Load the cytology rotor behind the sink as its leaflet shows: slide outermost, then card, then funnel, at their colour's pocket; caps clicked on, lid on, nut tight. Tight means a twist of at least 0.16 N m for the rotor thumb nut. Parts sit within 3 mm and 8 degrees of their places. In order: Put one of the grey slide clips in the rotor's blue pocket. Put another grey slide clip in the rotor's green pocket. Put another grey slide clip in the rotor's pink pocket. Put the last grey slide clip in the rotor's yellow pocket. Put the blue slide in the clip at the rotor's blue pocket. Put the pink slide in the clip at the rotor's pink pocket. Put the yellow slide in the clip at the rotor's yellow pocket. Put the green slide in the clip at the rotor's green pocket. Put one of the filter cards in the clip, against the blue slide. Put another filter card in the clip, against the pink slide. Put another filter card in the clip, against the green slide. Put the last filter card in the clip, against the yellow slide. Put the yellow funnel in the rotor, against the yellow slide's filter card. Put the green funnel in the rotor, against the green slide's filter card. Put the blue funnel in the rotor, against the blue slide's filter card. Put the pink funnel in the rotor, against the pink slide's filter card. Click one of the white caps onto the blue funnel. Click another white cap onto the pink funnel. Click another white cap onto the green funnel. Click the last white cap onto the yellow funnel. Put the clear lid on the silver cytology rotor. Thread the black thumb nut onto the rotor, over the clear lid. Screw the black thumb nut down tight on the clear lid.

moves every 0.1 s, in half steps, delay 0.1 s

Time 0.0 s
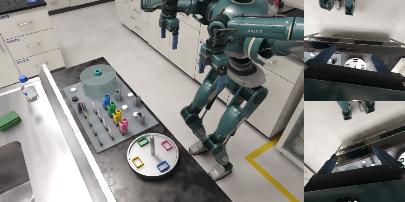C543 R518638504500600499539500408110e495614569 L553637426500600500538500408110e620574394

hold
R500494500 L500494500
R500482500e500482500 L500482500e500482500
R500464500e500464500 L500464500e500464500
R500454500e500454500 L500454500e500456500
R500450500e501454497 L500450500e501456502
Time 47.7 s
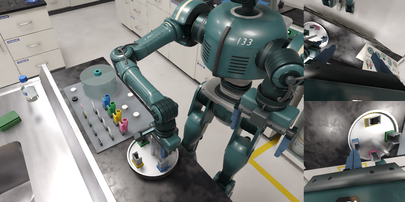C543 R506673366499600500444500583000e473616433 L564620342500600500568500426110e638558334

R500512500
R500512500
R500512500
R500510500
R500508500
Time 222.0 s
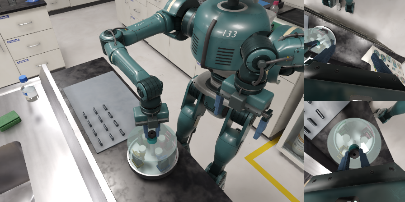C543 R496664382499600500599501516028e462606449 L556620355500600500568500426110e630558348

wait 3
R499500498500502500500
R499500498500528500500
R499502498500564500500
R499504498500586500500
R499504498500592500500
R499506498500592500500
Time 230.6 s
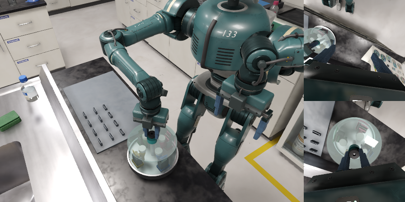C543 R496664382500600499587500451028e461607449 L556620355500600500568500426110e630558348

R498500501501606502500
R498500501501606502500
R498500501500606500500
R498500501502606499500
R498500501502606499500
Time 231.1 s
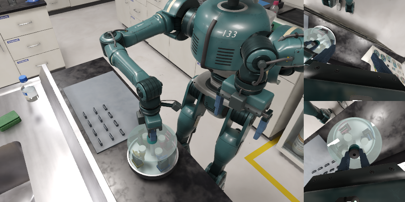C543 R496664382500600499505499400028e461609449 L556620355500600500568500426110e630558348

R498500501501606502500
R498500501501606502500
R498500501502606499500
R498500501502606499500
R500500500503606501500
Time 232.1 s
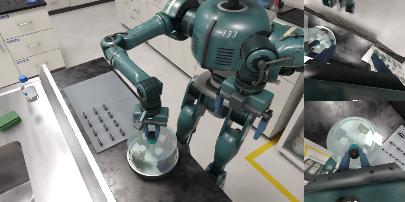C543 R496664382500600499408500539028e462613449 L556620355500600500568500426110e630558348

R499498498502606499500
R499498498500606500500
R497498499500606500500
R497498499500606500500
R499498498501606502500
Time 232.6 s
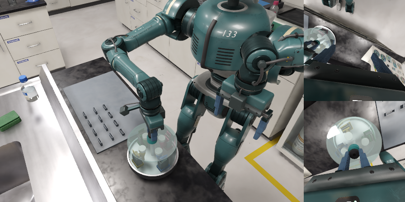C543 R496665382500600500484500599028e462616449 L556620355500600500568500426110e630558348

R499498498501606502500
R497498499500606500500
R497498499500598500500
R497498499502560499500
R497498499502522499500
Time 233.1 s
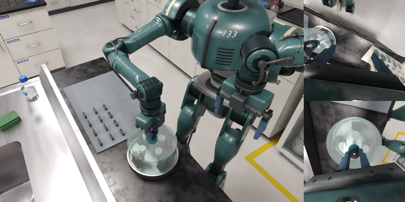C543 R496665382500600499564501576028e463618449 L556620355500600500568500426110e630558348

hold
hold
R500500500500500500500
hold
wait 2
R500500500500498500515
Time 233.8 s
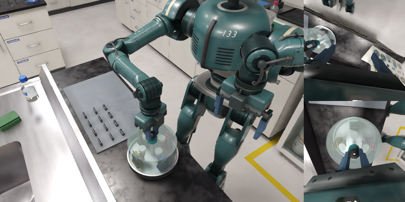C543 R496665382500600499567500575028e463619449 L556620355500600500568500426110e630558348

R500500500500500500508
R500500500500500500500
hold
R500500500500496500500
R500500500500460500500
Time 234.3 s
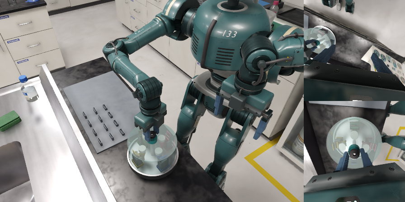C543 R496665382500600499565501576036e463618449 L556620355500600500568500426110e630558348

R500500500501414502500
R500498500500392500500
R500498500500386500500
R498500501500386500500
R500500500499386498500
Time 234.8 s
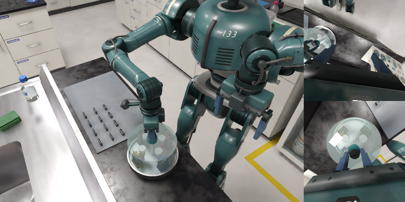C543 R496664382500600500475500597036e463615449 L555620355500600500568500426110e630558348

R500500500499386498500
R500500500498386501500
R500500500498386501500
R500500500500386500500
R500500500500388500500
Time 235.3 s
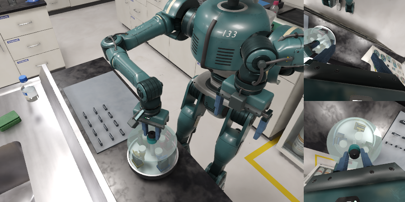C543 R496664382499600500403500523036e462612449 L556620355500600500568500426110e630558348

R500500500499386498500
R500500500499386498500
R498500501500386500500
R500500500500386500500
R500500500499386498500
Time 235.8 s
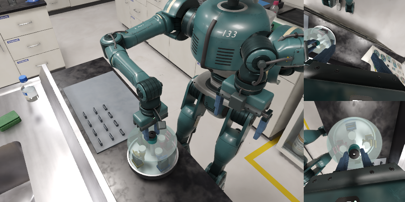C543 R496664382500600500434500425036e462610449 L555620355500600500568500426110e630558348

R500500500499386498500
R500500500498386501500
R500500500498386501500
R500500500500388500500
R500500500500386500500
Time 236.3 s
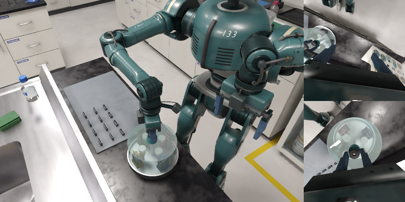C543 R496664382499600499536500407036e461608449 L556620355500600500568500426110e630558348

R500500500500386500500
R500500500500386500500
R500500500500386500500
R500500500500386500500
R500500500500390500483
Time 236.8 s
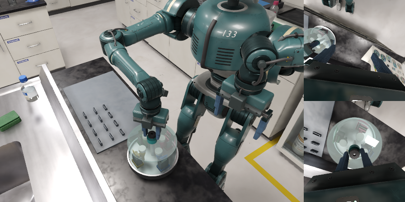C543 R496665382500600500599500489036e461607449 L556620355500600500568500426110e630558348

R500500500500426500500
R500500500500472500500
hold
hold
hold
R498500501500544500500
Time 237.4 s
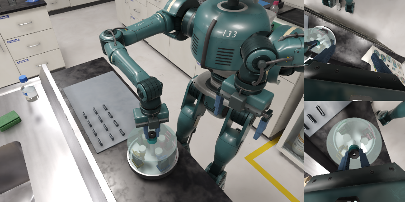C543 R496665382500600500597501522028e461606449 L556620355500600500568500426110e630558348

R498500501500590500500
R498500501500604500500
R498500501500606500500
R498500501502606499500
R497500499502606499500
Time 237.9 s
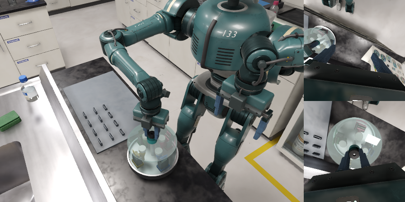C543 R496665382500600499582500442028e461608449 L556620355500600500568500426110e630558348

R498500501500606500500
R497500499500606500500
R498500501501606502500
R497500499501606502500
R498500501500604500500
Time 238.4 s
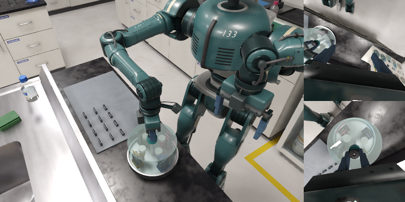C543 R496665382500600499495499400028e462609449 L556620355500600500568500426110e630558348

R498500501500606500500
R497500499503606501500
R497500499503606501500
R497500499500606500500
R497498499500606500500
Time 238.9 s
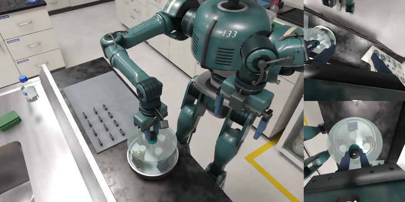C543 R496665382500600500413500451027e462611449 L556620355500600500568500426110e630558348

R498498501500606500500
R498498501500606500500
R497498499503606501500
R497498499503606501500
R497498499500606500500
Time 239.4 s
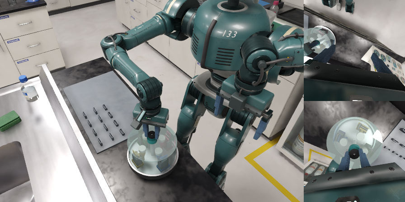C543 R496665382500600500412500548027e462613449 L556620355500600500568500426110e630558348

R497498499500606500500
R497498499501606502500
R497498499501606502500
R497498499501606502500
R497498499501606502500
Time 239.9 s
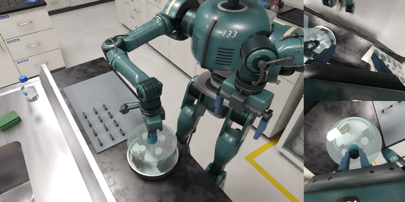C543 R496665382500600500494500600027e463616449 L556620355500600500568500426110e630558348

R498498501500606500500
R498498501500598500500
R497498499503560501500
R497498499502522499500
R497498499500504500500
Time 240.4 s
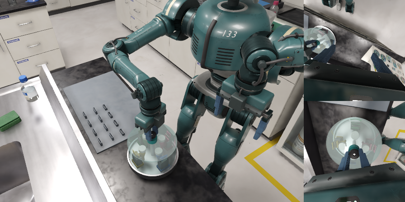C543 R496665382500600500565500576027e463618450 L556620355500600500568500426110e630558348

hold
R498498501500498500514
R497498499500500500509
hold
hold
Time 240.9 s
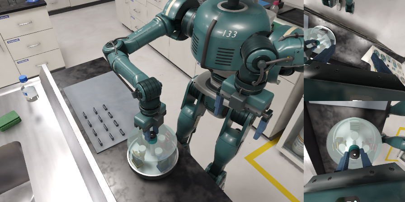C543 R495665382500600500566500575036e463618450 L555620355500600500567500426110e630558348

R503500501501490502500
R503500501500450500500
R500500500500408500500
R500500500498390501500
R500500500498386501500
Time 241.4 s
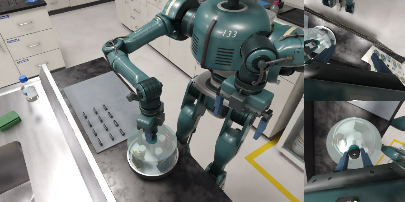C543 R495665382500600500524500597036e463616449 L555620355500600500568500426110e630558348

R500500500500386500500
R500500500500386500500
R500500500499386498500
R500500500499386498500
R500500500500386500500
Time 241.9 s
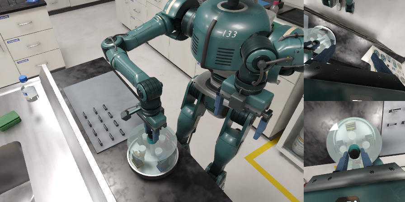C543 R496665382500600500425500566036e462613449 L556620355500600500568500426110e630558348

R500500500500386500500
R500500500500388500500
R500500500498386501500
R500500500499386498500
R498500501499386498500
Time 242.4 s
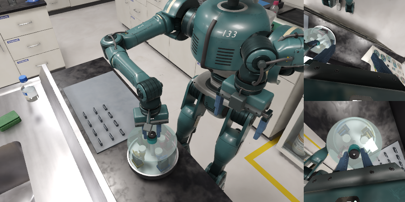C543 R496665382499600500406499465036e462611449 L556620355500600500568500426110e630558348

R500500500500386500500
R500500500500386500500
R500500500500386500500
R500500500499388498500
R500500500499386498500
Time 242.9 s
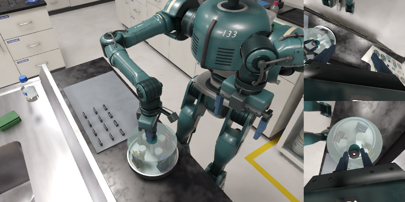C543 R496665382500600500488500401036e462609449 L556620355500600500568500426110e630558348

R500500500500386500500
R500500500498386501500
R500500500500388500500
R500500500500386500500
R500500500499386498500
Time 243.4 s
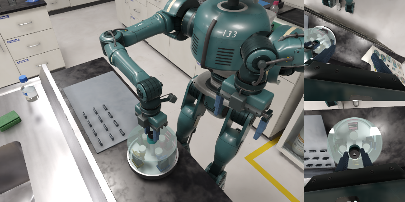C543 R495665382500600500582500443036e461607449 L556620355500600500568500426110e630558348

R500500500500386500500
R498500501500394500483
R500500500500436500500
R500500500500478500500
hold
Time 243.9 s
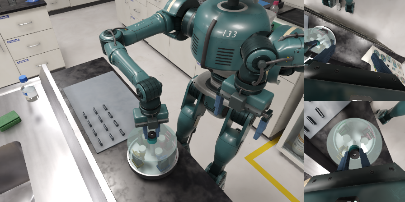C543 R496665382500600500597500522028e461606449 L556620355500600500568500426110e630558348

hold
hold
R497500499500544500490
R499500498500590500500
R499500498501606502500
R499500498501606502500
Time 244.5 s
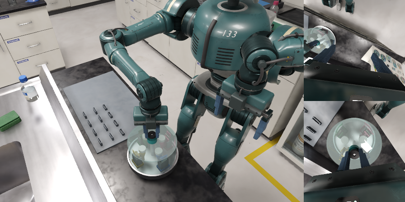C543 R496665382500600500598500480027e462607449 L556620355500600500568500426110e630558348

R499500498500606500500
R499500498500606500500
R499500498501608502500
R497500499500606500500
R499500498501606502500
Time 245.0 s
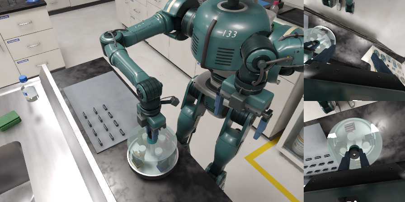C543 R496665382500600500535500406027e461609449 L556620355500600500568500426110e630558348

R497500499501608502500
R497500499500606500500
R499500498501606502500
R497500499501608502500
R497500499500606500500
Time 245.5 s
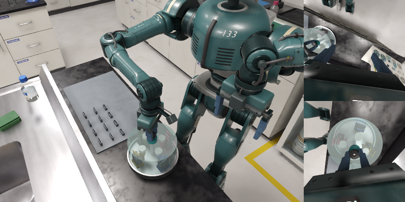C543 R496665382500600499440499420027e462610449 L556620355500600500568500426110e630558348

R497500499502606499500
R497500499502606499500
R497500499502606499500
R497500499502606499500
R497500499502608499500
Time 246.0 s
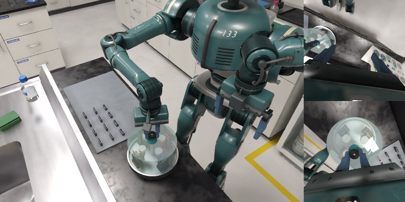C543 R496665382500600499400500509027e462612449 L556620355500600500568500426110e630558348

R497498499500606500500
R497498499500606500500
R497498499502606499500
R497498499500606500500
R497498499500606500500
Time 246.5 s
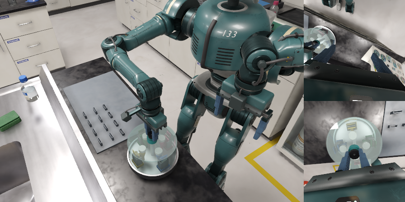C543 R496665382500600500455500589027e462615449 L556620355500600500568500426110e630558348

R497498499500606500500
R497498499501606502500
R497498499503606501500
R497498499502598499500
R497498499500562500500
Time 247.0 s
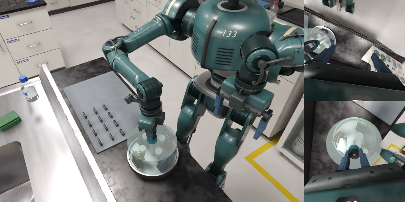C543 R496665382500600499551501586027e463618450 L556620355500600500568500426110e630558348

hold
hold
hold
R497498499500500500514
R497498499500500500509
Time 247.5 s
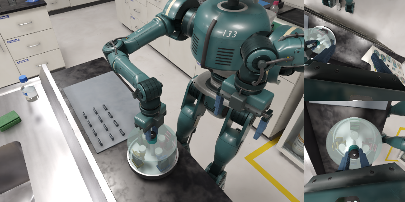C543 R496665382500600499566501575028e463618450 L556620355500600500568500426110e630558348

hold
hold
R502500499500476500500
R502500499500434500500
R500500500500406500500
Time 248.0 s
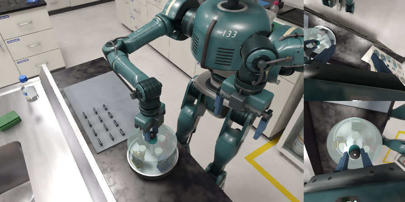C543 R495665382500600499546501589036e463617450 L556620355500600500568500426110e630558348

R500500500500398500500
R501500502500398500500
R501500502500398500500
R500500500498398501500
R499500498498398501500
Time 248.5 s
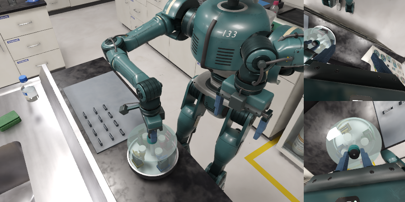C543 R495665382500600500453500588036e462614449 L556620355500600500568500426110e630558348

R500500500500398500500
R500500500500398500500
R500500500499396498500
R500500500499396498500
R500500500500398500500
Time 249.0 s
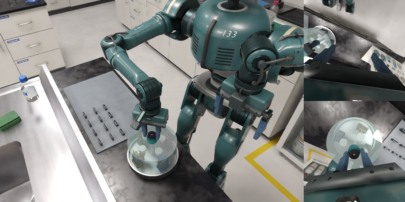C543 R495665382500600500400500509036e462612449 L556620355500600500568500426110e630558348

R500500500500398500500
R500500500500396500500
R500500500498396501500
R500500500499422498482
R500500500500462500500
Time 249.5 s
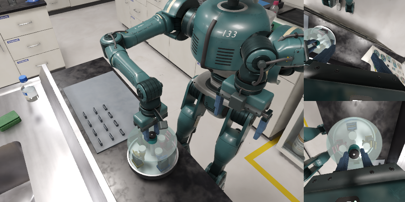C543 R495665382500600500432500427032e462610449 L556620355500600500568500426110e630558348

hold
R499500498500500500500
hold
hold
R499500498500544500500
R499500498500586500500
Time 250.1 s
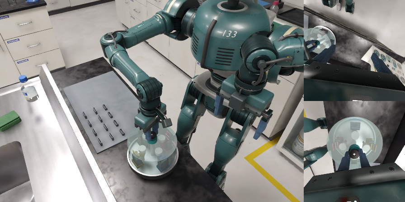C543 R496665382500600500425500433027e462610449 L556620355500600500568500426110e630558348

R499500498500600500500
R499500498500600500500
R499500498500602500500
R499500498500602500500
R499500498500602500500
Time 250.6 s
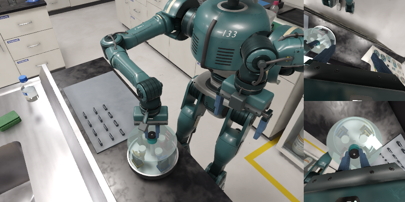C543 R496665382500600499402500520027e462612449 L556620355500600500568500426110e630558348

R499500498500602500500
R499500498500602500500
R498500497502602499500
R498500497502604499500
R498500497500600500500
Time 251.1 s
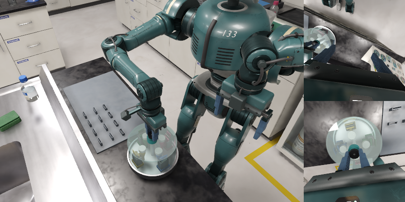C543 R496665382500600500460500592027e462614449 L556620355500600500568500426110e630558348

R498500497501582502500
R498500497501566502500
R498500497500558500500
R498500497500558500500
R498500497501558502500
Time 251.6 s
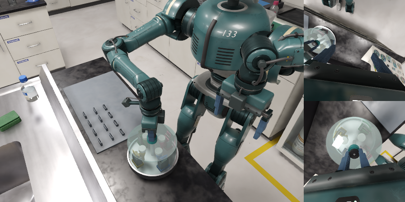C543 R496665382500600500522500597027e463616449 L556620355500600500568500426110e630558348

R498500497500558500500
R498500497500558500500
R498500497500556500500
R500500496500536500500
hold
